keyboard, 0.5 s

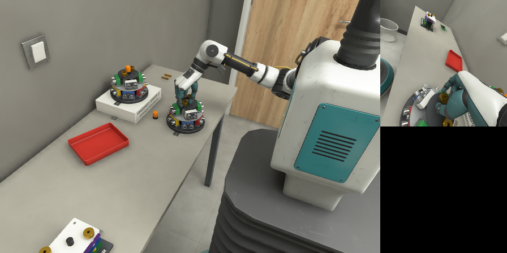R 29 616 919, 0 100 0, -82 1 -57, 16, tips 15 25 124, 15 69 125, 6 44 72, -10 40 63, -22 40 57. Base. Camera 737, 5 63 78, 100 -7 0

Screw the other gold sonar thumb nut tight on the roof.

> d1 r1 q8 x1 middle 0 0 1 ring 0 0 2 little 0 0 2
